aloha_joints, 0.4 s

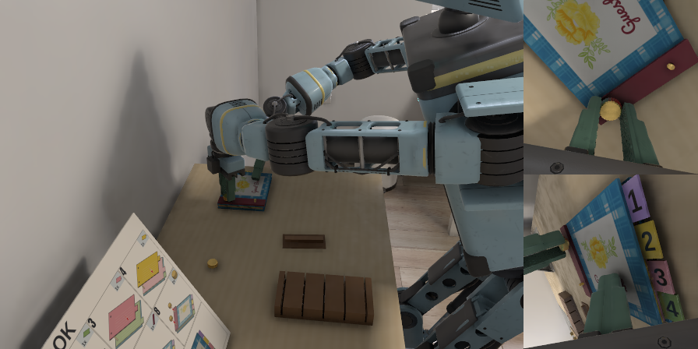R joints 84 51 -87 87 -48 40 8, 521 -163 828, 12 82 -56, -7 -56 -83, 0. L joints 103 -7 -99 46 -92 78 -83, 571 -48 839, 0 0 -100, -68 74 0, 22. Torso joints 439. Base. Camera 270 978 1537, 17 -84 -52, -98 -19 -2
[1.798, -0.130, -1.725, 0.809, -1.607, 1.360, -1.444, 0.20, 1.465, 0.888, -1.526, 1.523, -0.830, 0.695, 0.147, 0.00, 0.439, 0.000, 0.000, 0.000]

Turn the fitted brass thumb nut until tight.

[1.797, -0.131, -1.726, 0.801, -1.602, 1.355, -2.317, 0.00, 1.466, 0.884, -1.532, 1.518, -0.837, 0.695, 0.150, 0.00, 0.438, 0.000, 0.000, 0.000]
